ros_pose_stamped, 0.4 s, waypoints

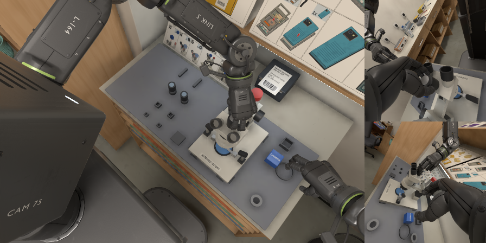R 407 -233 269, 9 24 -97, 36 90 26, 45, tips 12 11 104, 20 68 105, 5 68 105, -8 34 55, -18 33 50. L 434 -22 254, 2 2 -100, 58 82 3, 27, tips 13 -19 105, 20 -59 106, 5 -59 106, -8 -36 47, -18 -35 42. Base. Camera 144 -141 883, 28 32 -91, 68 -73 -5
right_pose: {position: {x: 0.4069, y: -0.2335, z: 0.2688}, orientation: {x: 0.188, y: 0.974, z: 0.129, w: 0.023}}
right_gripper: {position: 0.0446}
right_thumb: {thumb_x: 0.0124, thumb_y: 0.0108, thumb_z: 0.1043}
right_index: {index_x: 0.0200, index_y: 0.0680, index_z: 0.1052}
right_middle: {middle_x: 0.0053, middle_y: 0.0681, middle_z: 0.1050}
right_ring: {ring_x: -0.0081, ring_y: 0.0341, ring_z: 0.0552}
right_little: {little_x: -0.0179, little_y: 0.0328, little_z: 0.0502}
left_pose: {position: {x: 0.4345, y: -0.0220, z: 0.2539}, orientation: {x: 0.302, y: 0.953, z: 0.013, w: 0.007}}
left_gripper: {position: 0.0274}
left_thumb: {thumb_x: 0.0133, thumb_y: -0.0187, thumb_z: 0.1048}
left_index: {index_x: 0.0204, index_y: -0.0587, index_z: 0.1057}
left_middle: {middle_x: 0.0047, middle_y: -0.0586, middle_z: 0.1057}
left_ring: {ring_x: -0.0084, ring_y: -0.0364, ring_z: 0.0469}
left_little: {little_x: -0.0183, little_y: -0.0353, little_z: 0.0424}
base: {forward: 0.0000, left: 0.0000, turn_left: 0.000}

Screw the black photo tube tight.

right_pose: {position: {x: 0.4069, y: -0.2328, z: 0.2689}, orientation: {x: 0.188, y: 0.974, z: 0.128, w: 0.024}}
right_thumb: {thumb_x: 0.0121, thumb_y: 0.0102, thumb_z: 0.1042}
right_middle: {middle_x: 0.0053, middle_y: 0.0680, middle_z: 0.1050}
right_ring: {ring_x: -0.0081, ring_y: 0.0342, ring_z: 0.0544}
right_little: {little_x: -0.0173, little_y: 0.0329, little_z: 0.0494}
left_pose: {position: {x: 0.4338, y: -0.0217, z: 0.2539}, orientation: {x: -0.085, y: 0.996, z: 0.001, w: 0.008}}
left_gripper: {position: 0.0361}
left_thumb: {thumb_x: 0.0137, thumb_y: -0.0136, thumb_z: 0.1047}
left_index: {index_x: 0.0203, index_y: -0.0642, index_z: 0.1056}
left_middle: {middle_x: 0.0049, middle_y: -0.0646, middle_z: 0.1057}
left_ring: {ring_x: -0.0084, ring_y: -0.0364, ring_z: 0.0479}
left_little: {little_x: -0.0183, little_y: -0.0343, little_z: 0.0444}
base: {forward: 0.0000, left: 0.0001, turn_left: 0.000}
